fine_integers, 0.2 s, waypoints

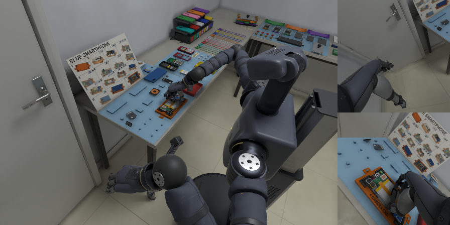R 466 -215 36, 1 4 -100, 99 14 1, 12, tips 18 28 107, 18 65 108, 6 44 65, -10 42 58, -22 41 53. L 364 405 219, 0 0 -100, -100 0 0, 96, tips 15 12 123, 21 -106 124, 4 -106 125, -13 -107 122, -28 -104 102. Base. Camera 203 635 800, 23 -68 -69, -93 -37 7
46558,-21495,3589,-20469,-23561,-570,1197,1762,2768,10662,1789,6519,10833,649,4412,6537,-961,4158,5841,-2168,4083,5332,36430,40483,21908,22217,-22198,-2,9600,1508,1201,12308,2107,-10568,12423,400,-10621,12529,-1252,-10689,12155,-2813,-10439,10221,0,0,0

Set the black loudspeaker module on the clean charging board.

43533,-26818,2989,-23837,-20019,-468,0,1737,2970,10568,1809,6059,10657,650,4420,6538,-969,4096,5887,-2145,4085,5328,36447,40539,21887,22222,-22201,-3,9600,1508,1197,12309,2107,-10567,12423,400,-10621,12529,-1252,-10689,12155,-2813,-10439,10221,-2,0,-2
